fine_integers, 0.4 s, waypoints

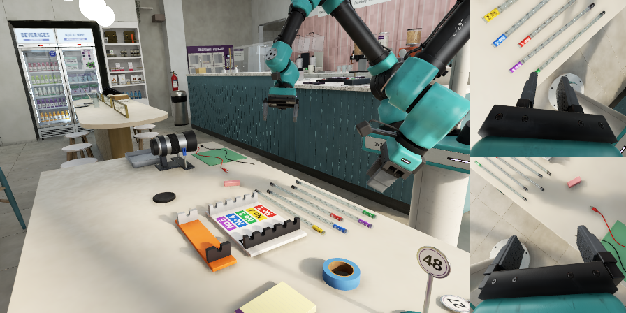R 530 -300 181, 52 42 -75, 68 -73 7, 94. L 604 133 91, 19 -50 -85, -78 -60 18, 35. Camera 1208 524 356, -49 -83 -28, -85 52 -6
52984,-30016,18112,-25560,-10510,-10049,9400,60372,13342,9146,24433,-11273,5513,3542

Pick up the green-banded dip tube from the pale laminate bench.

52993,-30030,18102,-25553,-10508,-10048,9400,61503,11319,6091,20471,-16507,5675,2842
